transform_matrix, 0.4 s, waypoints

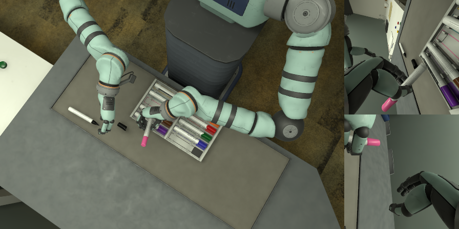R 549 -102 984, 52 -20 -83, 71 65 28, 30, tips 13 18 105, 18 60 105, 4 61 106. L 475 12 916, 53 9 -84, -28 96 -7, 11, tips 14 -26 105, 17 -49 106, 4 -49 106. Base. Camera 556 161 1893, -16 -10 -98, -54 84 0
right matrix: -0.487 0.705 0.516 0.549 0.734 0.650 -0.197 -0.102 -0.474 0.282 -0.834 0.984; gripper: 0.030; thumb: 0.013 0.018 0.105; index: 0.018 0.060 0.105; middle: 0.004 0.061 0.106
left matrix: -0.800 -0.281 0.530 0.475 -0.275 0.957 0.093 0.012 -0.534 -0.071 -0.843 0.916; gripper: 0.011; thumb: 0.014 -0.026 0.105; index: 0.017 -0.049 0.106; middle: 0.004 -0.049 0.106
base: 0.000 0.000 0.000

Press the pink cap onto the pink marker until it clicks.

right matrix: -0.247 0.930 0.271 0.555 0.955 0.281 -0.094 -0.189 -0.164 0.235 -0.958 0.950
left matrix: -0.631 -0.760 0.155 0.423 -0.744 0.650 0.157 -0.002 -0.220 -0.016 -0.975 0.911; gripper: 0.000; thumb: 0.015 -0.039 0.101; index: 0.017 -0.040 0.103; middle: 0.004 -0.046 0.104
